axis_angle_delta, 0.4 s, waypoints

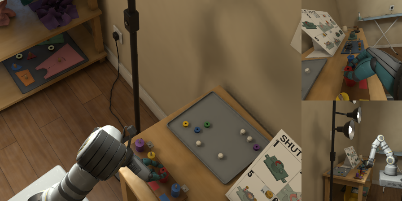R 398 -45 78, 74 -28 -61, -36 -93 0, 7, tips 13 26 104, 13 52 105, 5 38 53. Base. Camera 33 -413 1214, 37 43 -83, 76 -66 0

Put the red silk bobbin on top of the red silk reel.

position: 0.0 0.1 -1.7; rotation: 0.75 -0.29 0.59 0.1; gripper: 0.0; thumb: 0.1 1.0 -0.3; index: 0.2 -1.1 -0.4; middle: 0.0 0.0 0.0
base: 0.0 0.0 0.0
